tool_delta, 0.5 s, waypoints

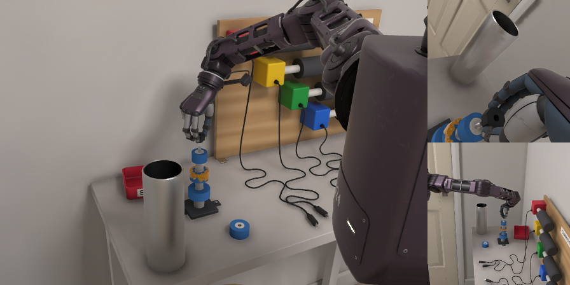R -25 431 903, 0 100 0, -63 0 -77, 20, tips 13 23 104, 20 55 106, 6 56 105, -8 35 47, -18 35 43. Base. Camera 642, 1 45 90, 100 -2 0

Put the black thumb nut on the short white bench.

R533489492500500550486t501518494i498491497m500491496r500499501l500500500 B500500500
